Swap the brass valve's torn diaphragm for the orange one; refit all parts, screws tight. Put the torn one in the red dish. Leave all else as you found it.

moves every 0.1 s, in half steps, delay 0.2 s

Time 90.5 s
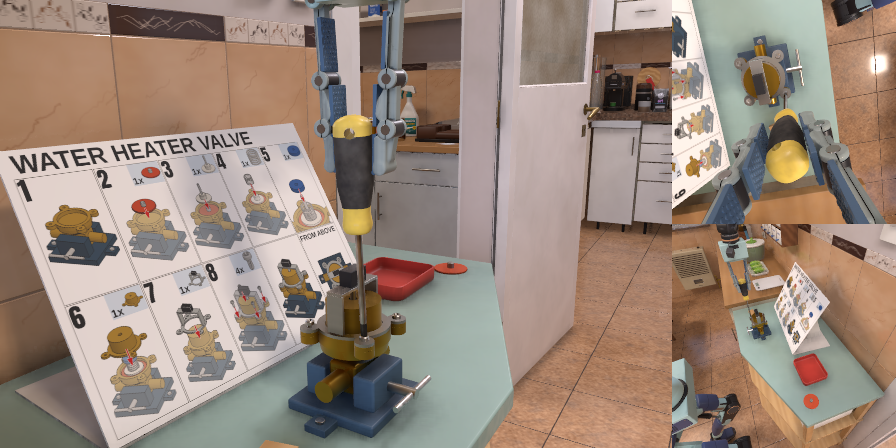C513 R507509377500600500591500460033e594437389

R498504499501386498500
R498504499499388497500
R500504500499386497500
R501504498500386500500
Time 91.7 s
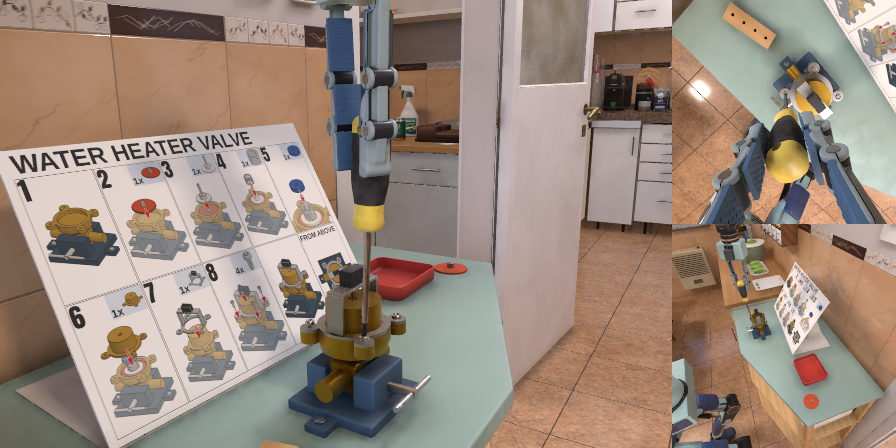C513 R507509375500600501442500582033e592438397

R501504503501386498500
R501504503501388498500
R501504503499386497500e496506524
R501504503498386499500
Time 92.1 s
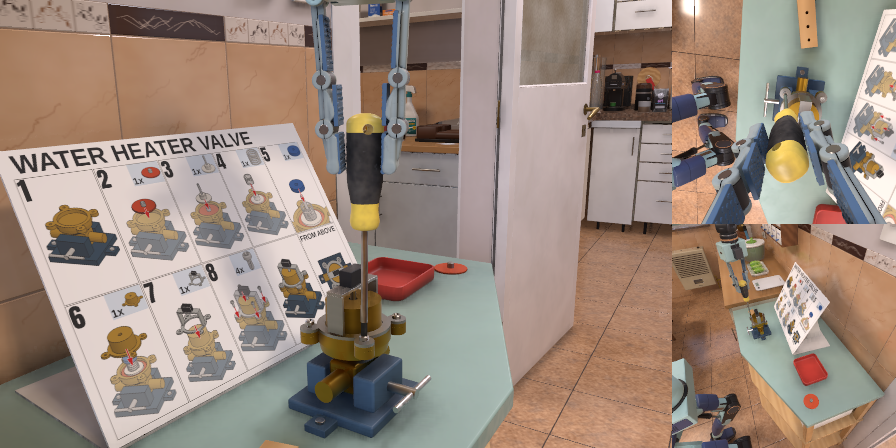C513 R507509376500600501400500508033e591438400

R500504504498386499500
R501502503500396500500
R500494500500434500500
R500486500501486498500
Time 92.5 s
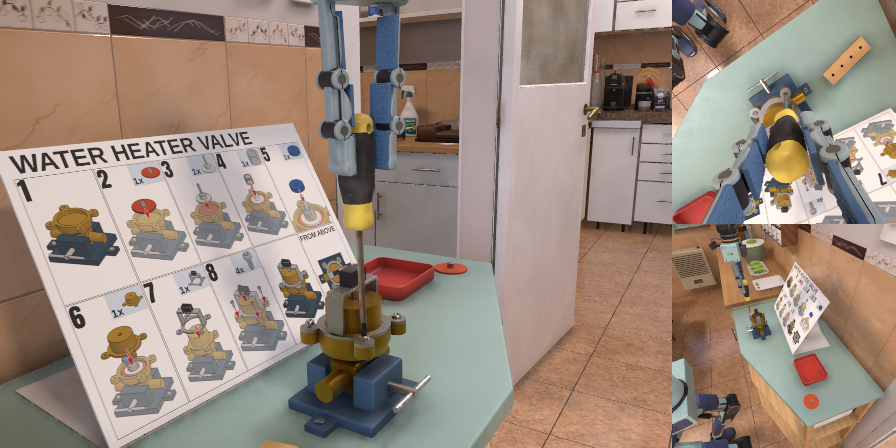C513 R508508376500600500429500430033e590440404

R500486500500546500500
R499496497500594500500
R500498496502614501500
R499500497502616501500
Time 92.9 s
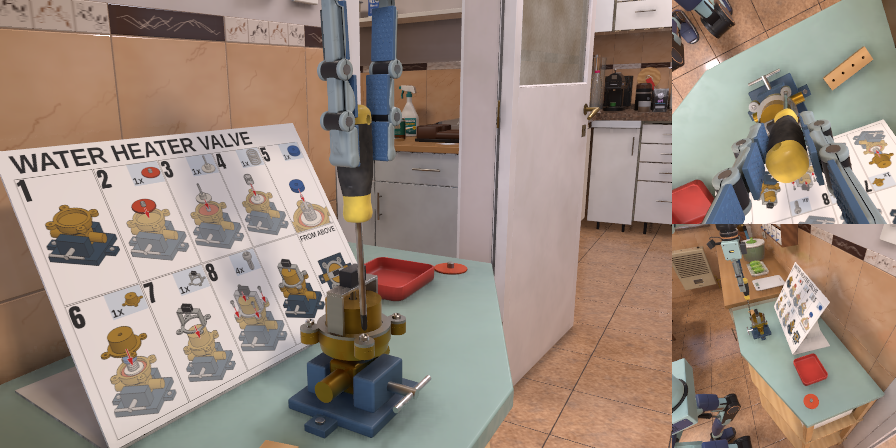C513 R508507376500600500423500436033e590440405

R499500497501618503500
R498498499500616500500
R498498499500616500500
R498500499500616500500
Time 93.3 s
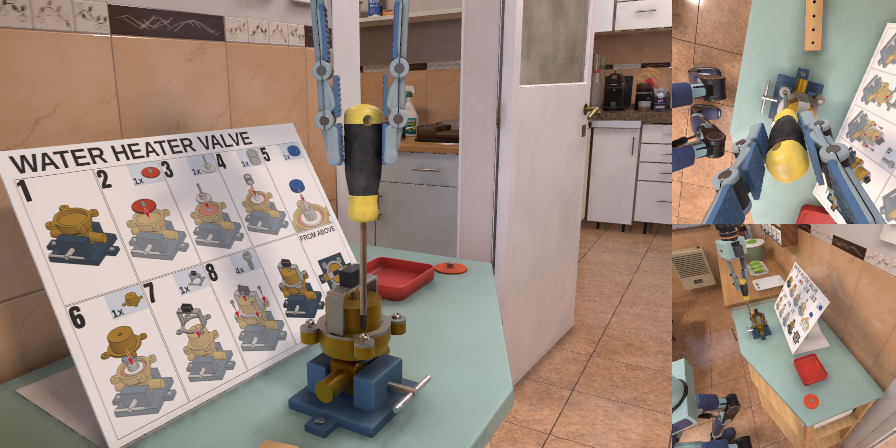C513 R507507376500600501402500519033e591438400

R498500499502616501500
R497500501502618501500
R497500501500618500500
R497498501499616502500
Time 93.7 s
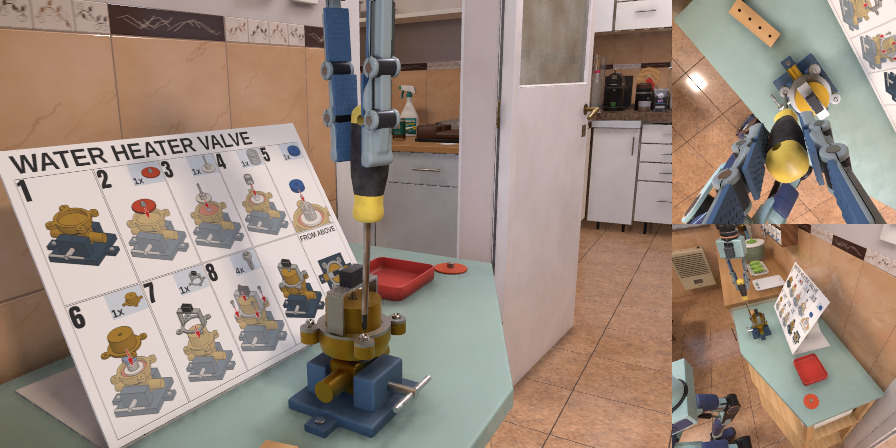C513 R507507376500600501453500588033e592438397

R499498502501618503500
R499500502502616501500
R499500502500618500500
R499500502500618500500
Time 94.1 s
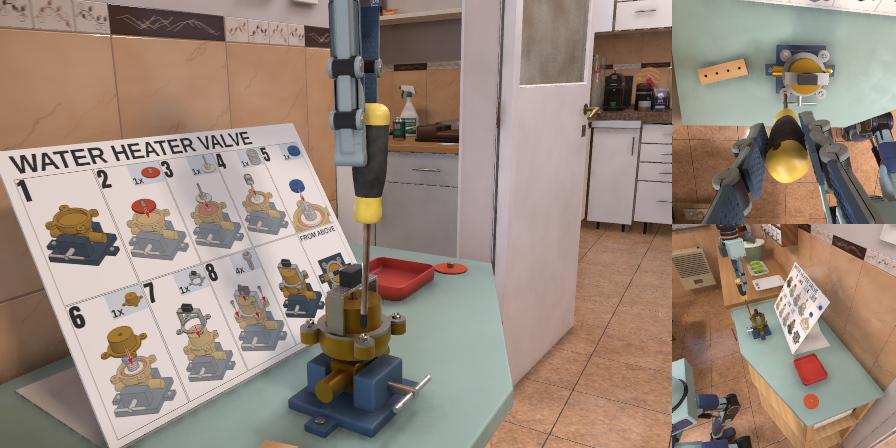C513 R506506376500600501540499592033e592438394

R501500503500618500500
R501500503501616503500e503498497
R501498503502616501500
R501498503500610500500
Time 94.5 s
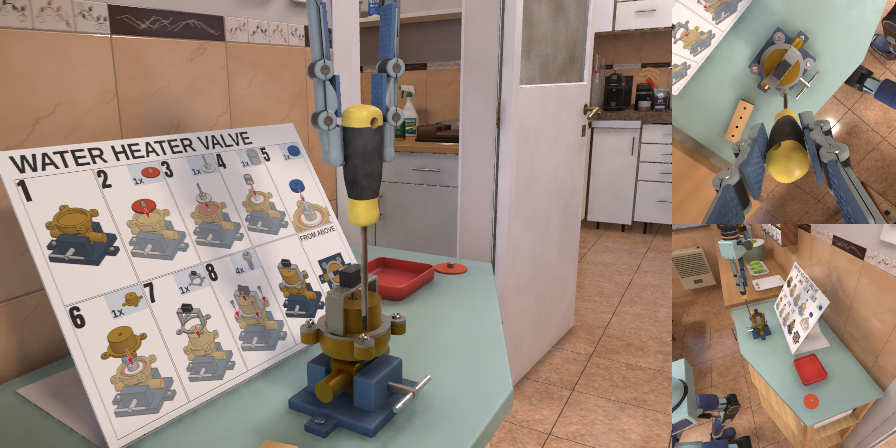C513 R506507376501600500597499526033e592438391

R500500500500566500500
hold
hold
R500500500500500500500
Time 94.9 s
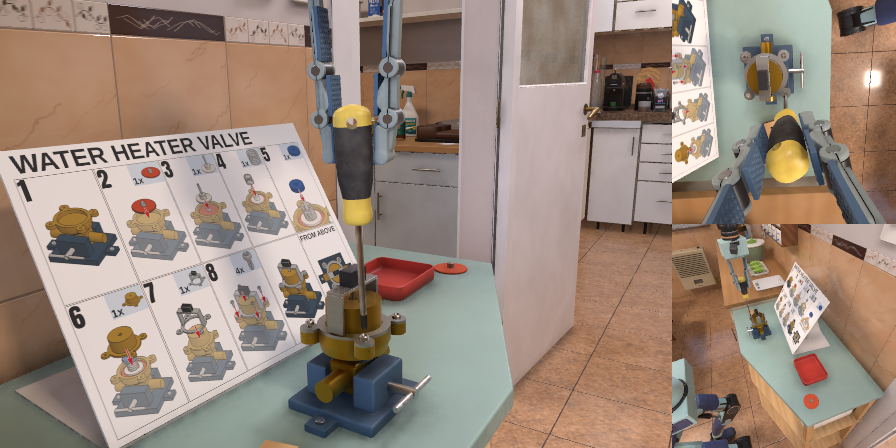C513 R506507377501600501593500463033e593437390

hold
R501500498499506502500
R503502499499538502500
R504504502499566502500
R502510501
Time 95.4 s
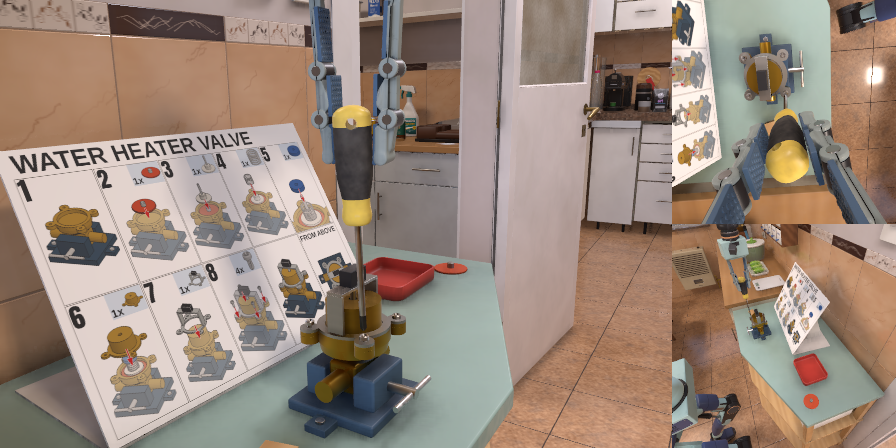C513 R507507377500600500591500458033e593437390

R500514500500496500500
R498510499500446500500
R498504499500406500500
R498504499500390500500
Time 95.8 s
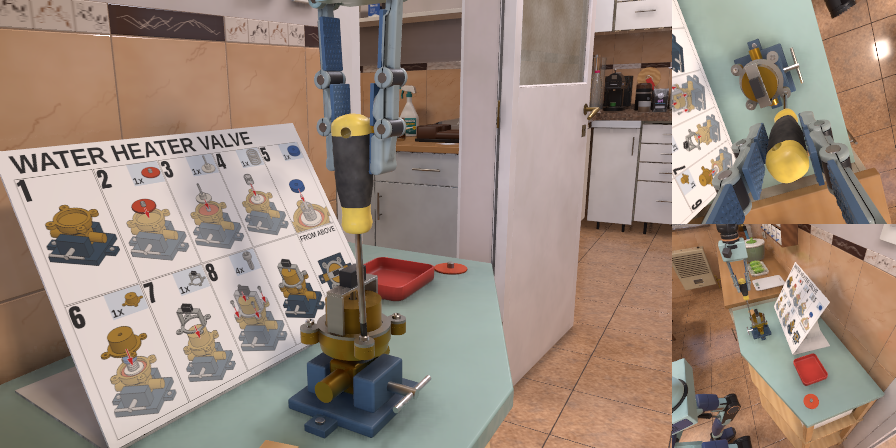C513 R507509377500600500583500444033e594437389

R498504499500386500500
R498504499500384500500
R498504499500386500500
R499504497500386500500
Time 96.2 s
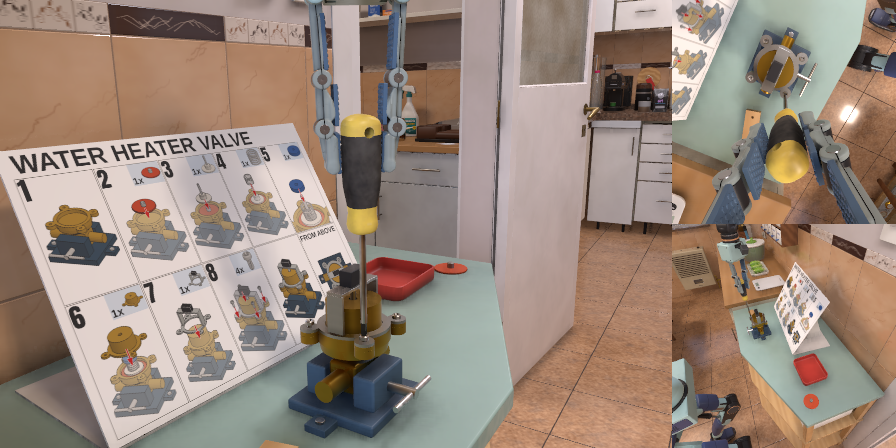C513 R507509376499600500597501523033e593437391

R499504497500386500500
R499504497500384500500
R499504497500384500500
R501504498500386500500
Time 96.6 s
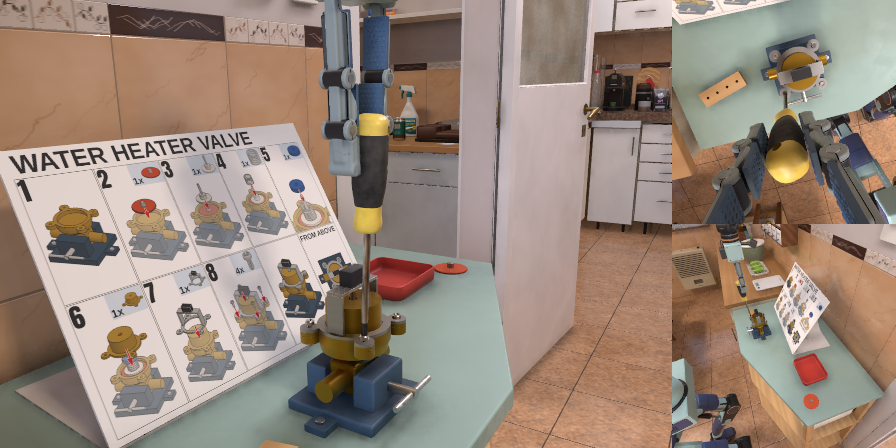C513 R507509376500600500545500589033e593437393

R501504498500386500500
R500504500500384500500
R500504500500386500500
R502504501500386500500e499502522
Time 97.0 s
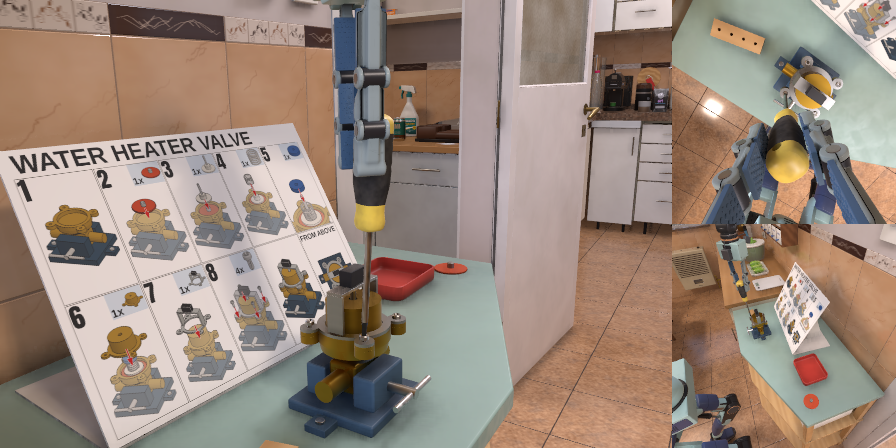C513 R507508376500600500462500592033e592438395

R502504501499384502500
R501504503498386499500
R499504502498384499500
R502504501500384500500
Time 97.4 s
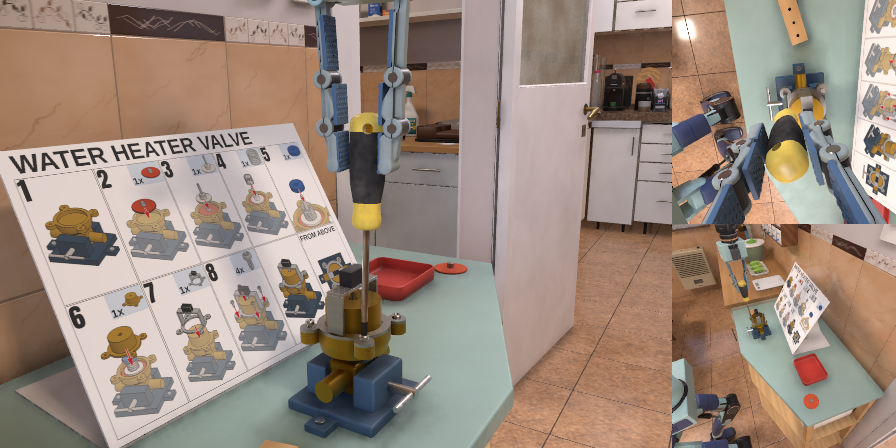C513 R507508376500600500405500531033e592438399

R502504501499386502500
R499504502500386500500
R499502502498392499500
R499494502498432499500
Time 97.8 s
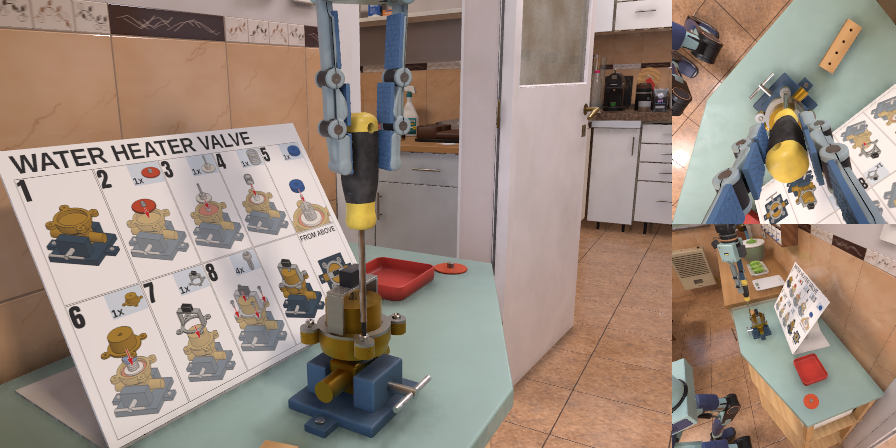C513 R508508376499600501415500447033e591439403

R500488500498484499500
R501488498500546500500
R501494498500594500500
R500498496500614500500
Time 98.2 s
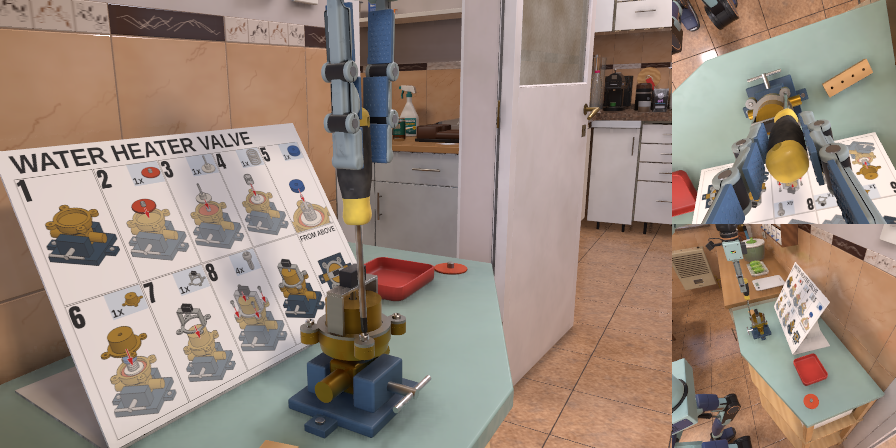C513 R508507376500600500437500422033e590440405

R499500497500616500500
R498500499500618500500
R499498497500616500500
R496498498500616500500
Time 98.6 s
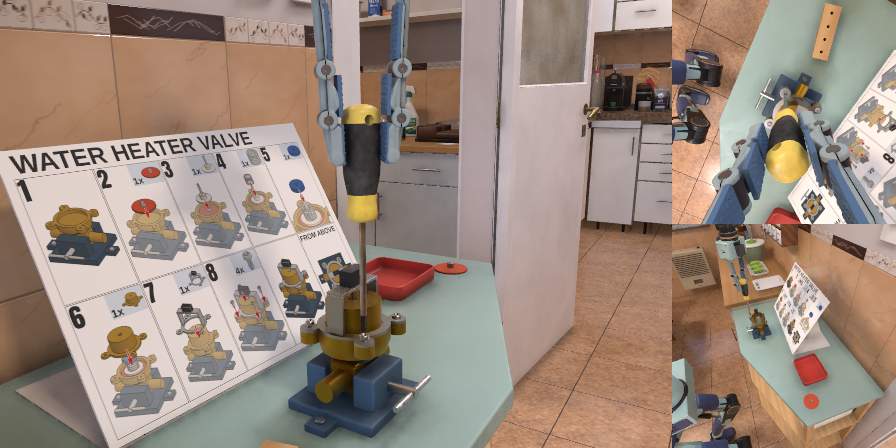C513 R507507376500600500400500497033e592438401

R496500498500616500500
R497500501500618500500
R497498501500618500500
R497498501500618500500
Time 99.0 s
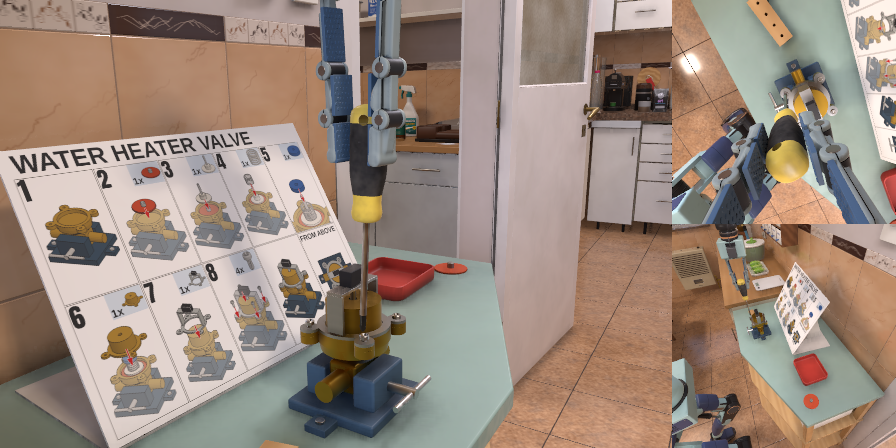C513 R507507375500600500435500576033e592438397

R500500500500618500500
R499500502500618500500
R499500502500618500500
R499500502500618500500
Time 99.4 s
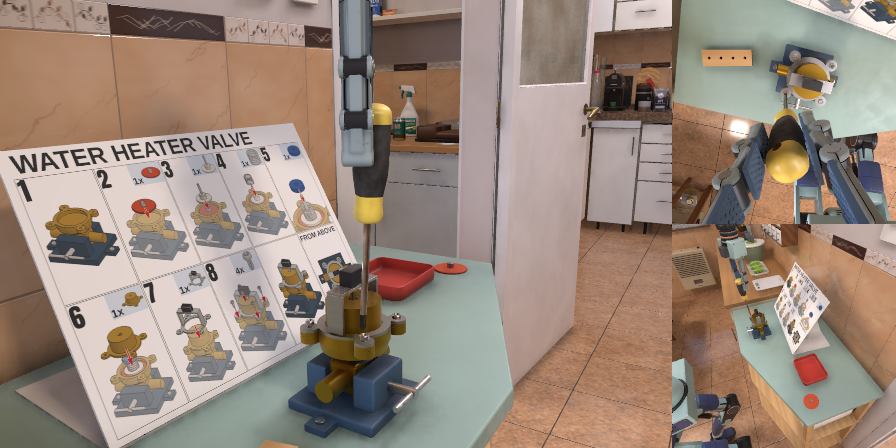C513 R507506376500600500519500598033e593437394

R499500502500616500500
R501500503500616500500
R501500503500616500500
R501498503500618500500
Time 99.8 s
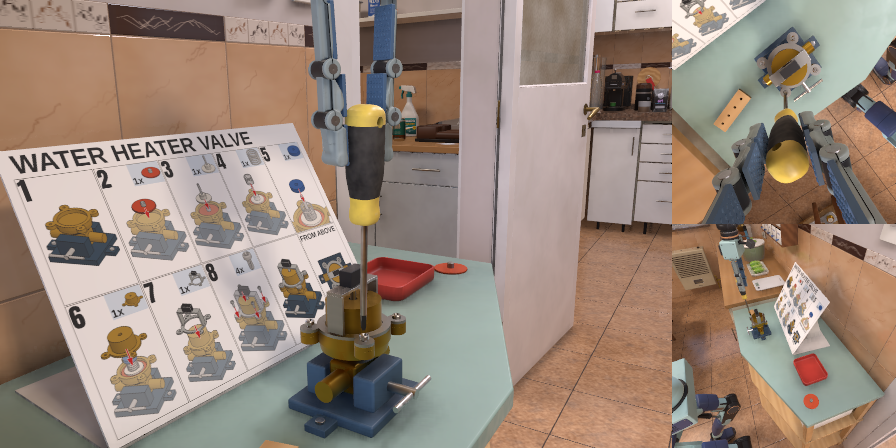C513 R506507376500600500589500546033e593437392

R501498503500608500500
R502500501500568500500
hold
hold
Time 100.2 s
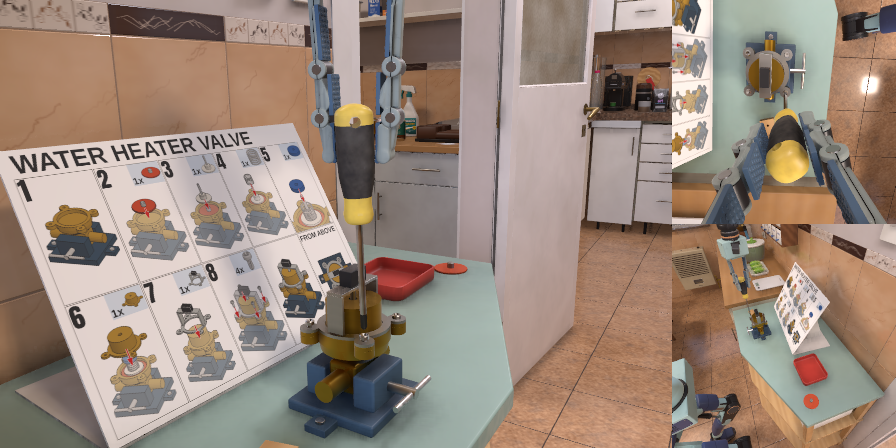C513 R507506377500600500594500467033e593437390

R500500500500500500500
hold
R500500500500506500500
R500500500500538500500e502500505
R502504501500564500500
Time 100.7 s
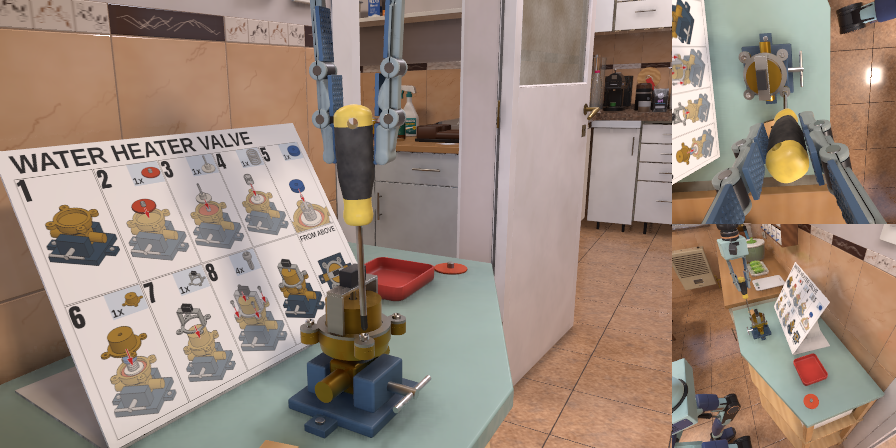C513 R507507377500600500592500462033e593437389

R501510503500540500500
R500512500500496500500
R498508499500446500500
R498504499500406500500
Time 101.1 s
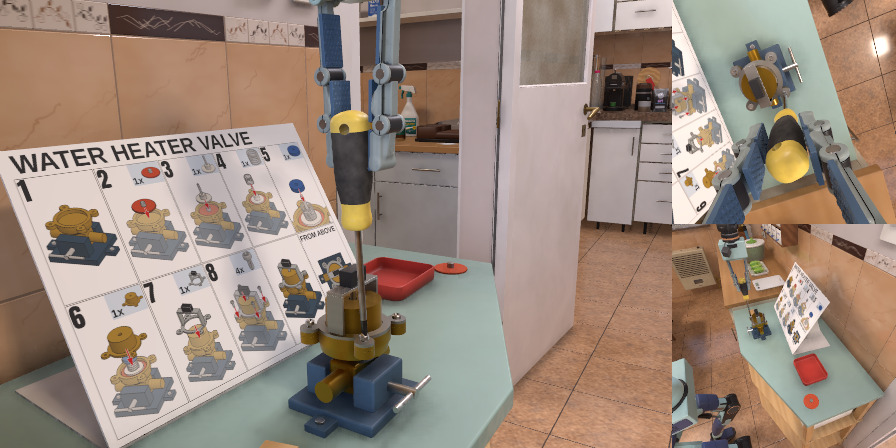C513 R507508377500600500578500437033e594437390

R498504499500390500500
R498504499500388500500
R498504499500386500500
R498504499500384500500
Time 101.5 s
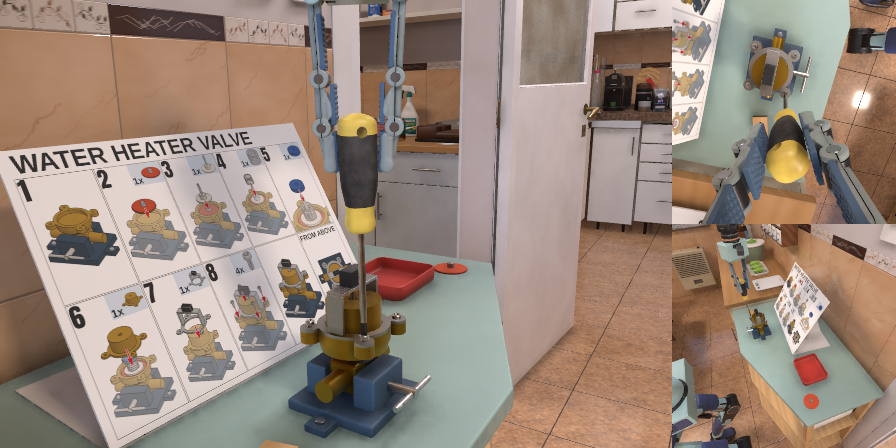C513 R507508377500600500600500501033e593437391

R498504499500384500500
R499504497500384500500
R499504497500388500500
R501504498500386500500
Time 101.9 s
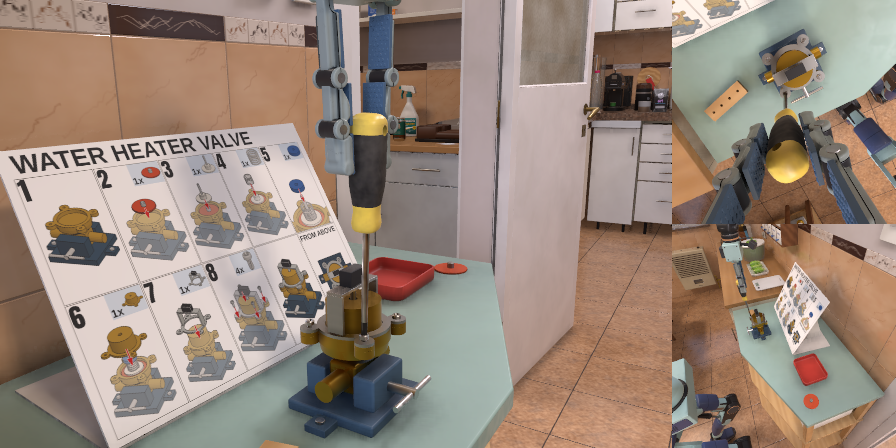C513 R506508376500600500563500577033e593437393

R500504500500384500500
R500504500500386500500
R500504500500384500500
R502504501500386500500
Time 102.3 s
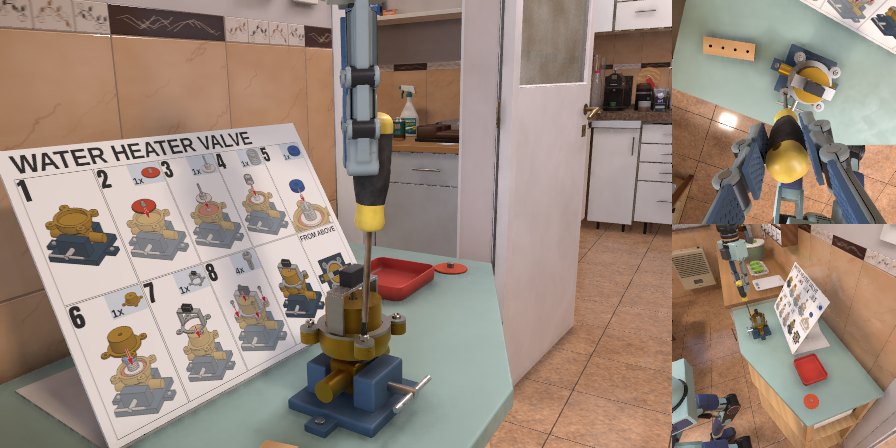C513 R507508376500600500482500598033e592438395

R502504501500388500500
R502504501500384500500e499502522
R501504503500386500500
R501504503498384499500
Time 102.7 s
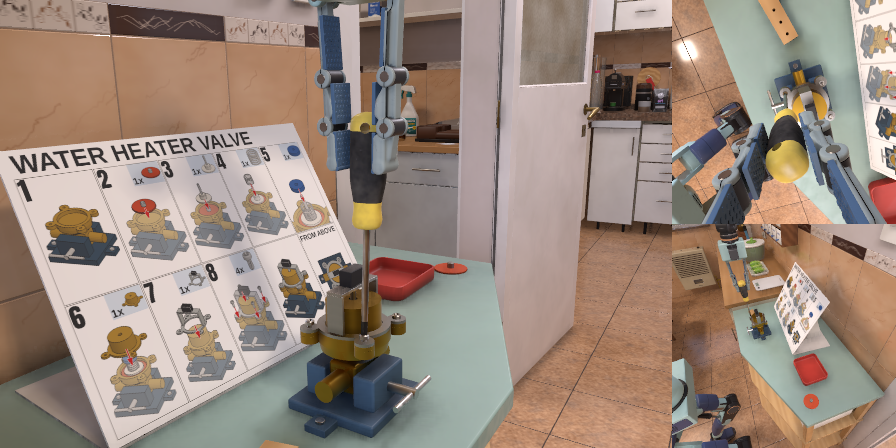C513 R507508376500600500414500550033e592438398

R501504503500386500500
R499504502500386500500
R499504502500386500500
R498502504498396499500
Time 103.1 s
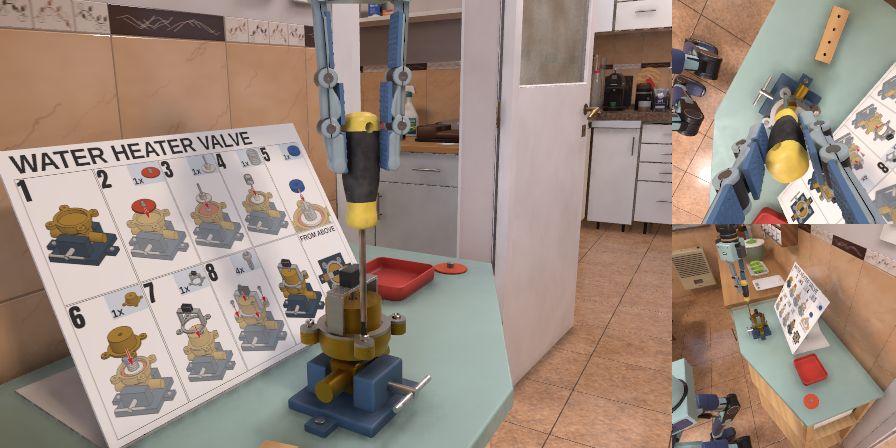C513 R508508376500600500406500466033e591439402

R499494502500432500500
R500486500500486500500
R501488498499546502500
R501496498499594502500
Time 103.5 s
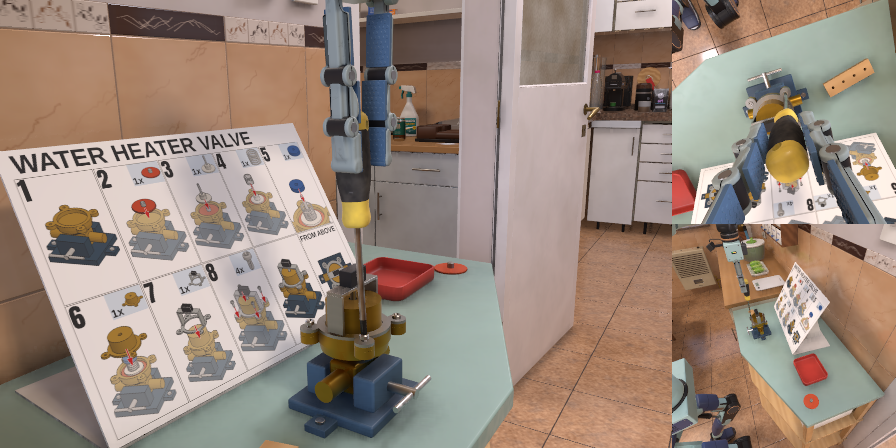C513 R507507376500600500442500419033e590440405

R501498498500614500500
R499498497501616498500
R498498499500616500500
R499500497500616500500
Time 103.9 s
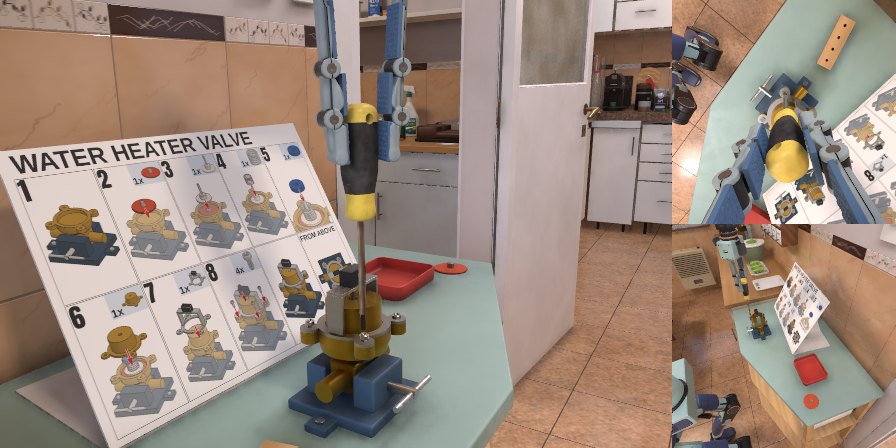C513 R507506376500600500403500475033e592439402

R498500499500616500500
R496500498500616500500
R498500499500614500500
R498500499500618500500
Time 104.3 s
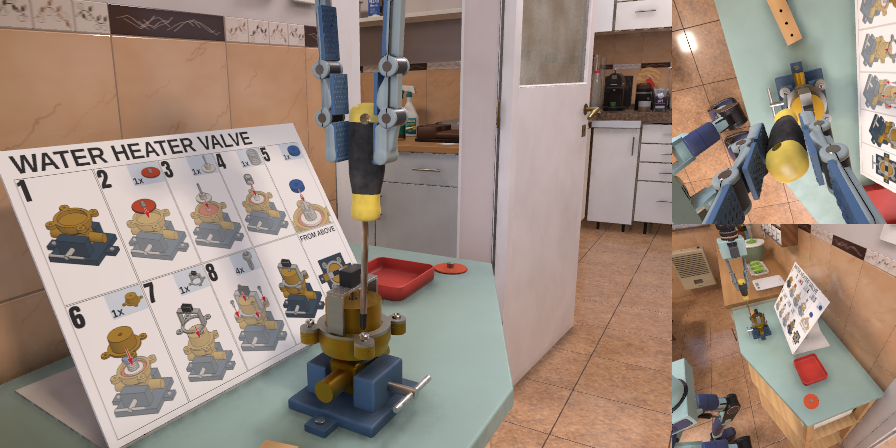C513 R507506376500600500420500560033e592438398

R497500501500616500500
R497500501500618500500
R499498502500618500500
R499498502500618500500
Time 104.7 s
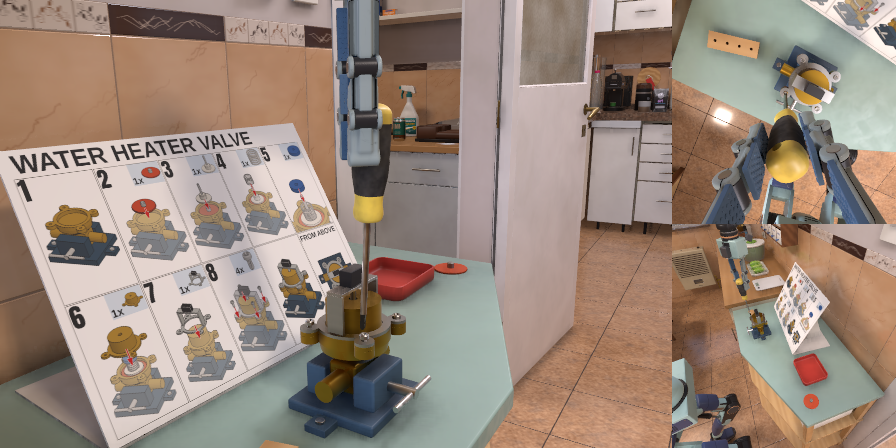C513 R506506376500600500496500600033e592438395

R499500502500616500500
R499500502500618500500
R501500503500616500500
R501500503500618500500
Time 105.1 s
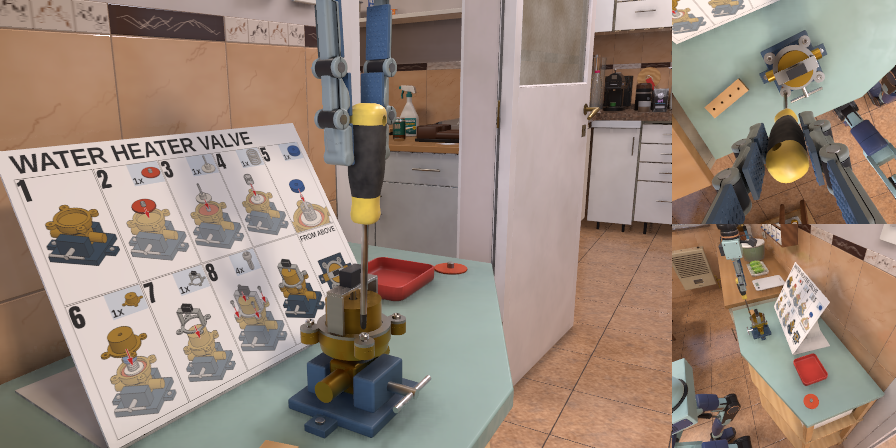C513 R506506376500600500576500565033e592437392

R501498503500618500500
R502498501500608500500
R502500501502568501500
R500500500502524501500
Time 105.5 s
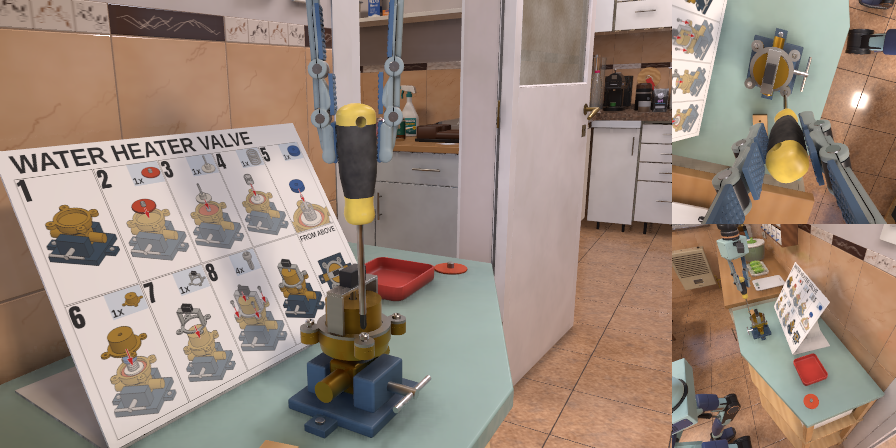C513 R506506377500600499598500482033e593437390

hold
hold
R502504501498538499500e498502505
R502506501498568499500
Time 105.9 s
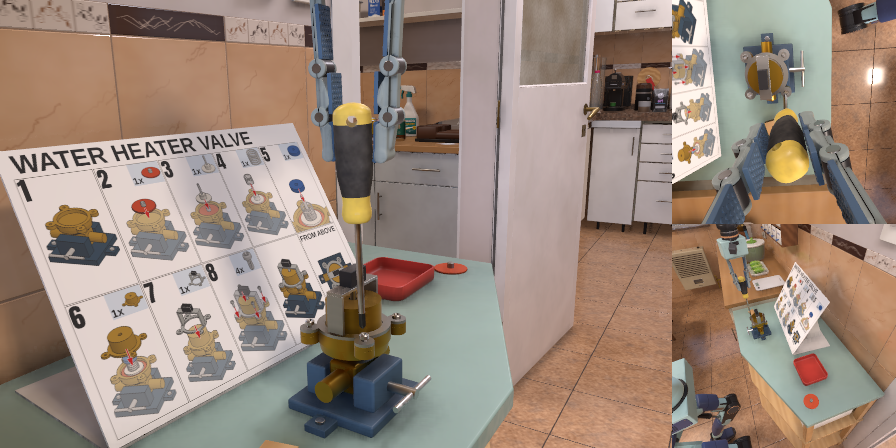C513 R506506377500600500593501463033e594437389

R501510503498544499500
R501512498500498500500
R500510500500448500500
R498506499500410500500
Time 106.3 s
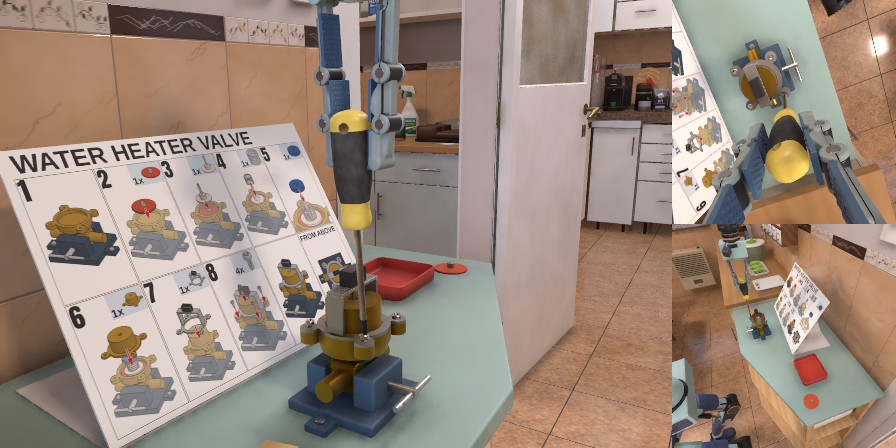C513 R507508377500600499578500437033e593437390

R498506499500396500500
R498506499500394500500
R498506499500390500500
R498506499500390500500
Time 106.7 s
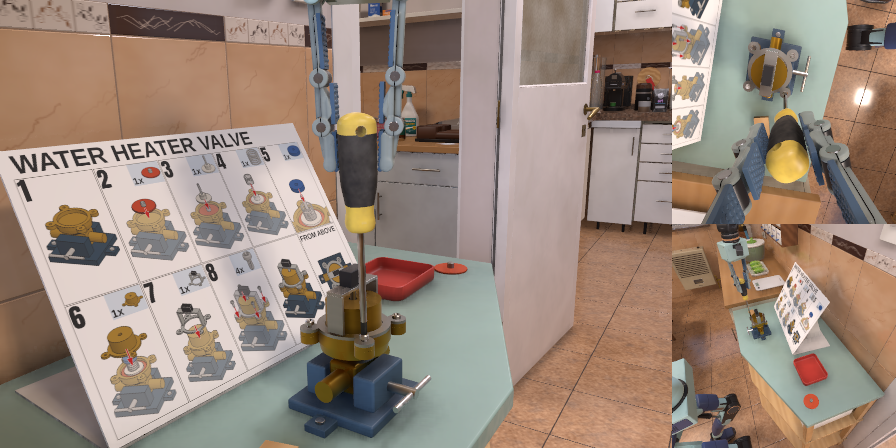C513 R507508377500600500600500497033e593437391

R499506497500392500500
R499506497500390500500
R499506497500392500500
R499506497498392499500
